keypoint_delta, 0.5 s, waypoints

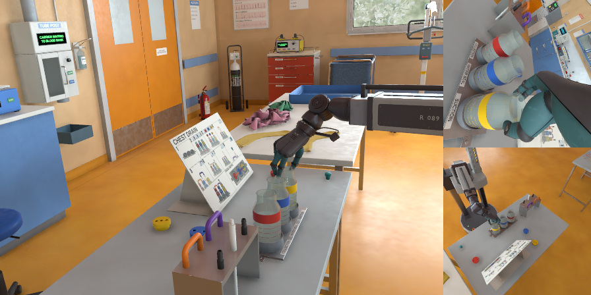R 174 455 1169, -21 94 28, -81 0 -59, 49, tips 15 15 122, 23 80 123, 6 78 123, -8 29 64, -17 31 56. Base. Camera 1374, -2 30 95, 100 6 0

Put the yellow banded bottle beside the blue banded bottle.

R500500500504499503496500497t500497500i500503500m500503500r500500500l500500500
